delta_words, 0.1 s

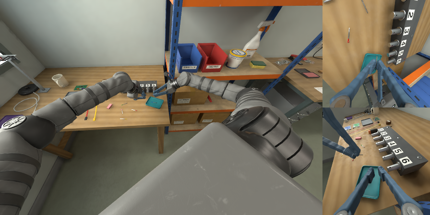R -42 555 585, -80 59 9, 12 1 99, 12. L -124 527 531, 24 85 48, 15 -51 84, 2. Camera 621, 0 78 63, 100 0 0

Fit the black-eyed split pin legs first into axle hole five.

R right 6 up 2 away 7 tipaway 2 tipleft 11 L right 4 up 3 away 20 tipnear 2 ccw 18 tipright 11 close 2
